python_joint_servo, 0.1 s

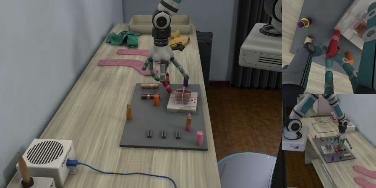R joints -27 31 117 0 31 -60, 476 210 878, 1 0 -100, 5 100 0, 17, tips 0 -17 146, 105 -34 136, 11 15 147, -8 12 145, -103 -33 137. Torso joints 704. Camera 0 1263 1435, 42 -77 -48, -89 -46 -3
arm.servo_j([-0.467, 0.542, 2.042, -0.004, 0.550, -1.047])
arm.gripper.move(0.017)
arm.move_thumb(0.000, -0.017, 0.146)
arm.move_index(0.105, -0.034, 0.136)
arm.move_middle(0.011, 0.015, 0.147)
arm.move_ring(-0.008, 0.012, 0.145)
arm.move_little(-0.103, -0.033, 0.137)
torso.move(0.704)

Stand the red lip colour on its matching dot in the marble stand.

arm.servo_j([-0.475, 0.496, 2.106, -0.004, 0.533, -1.040])
arm.gripper.move(0.014)
arm.move_thumb(0.000, -0.015, 0.146)
arm.move_middle(0.010, 0.013, 0.145)
arm.move_ring(-0.009, 0.012, 0.145)
arm.move_little(-0.104, -0.034, 0.136)
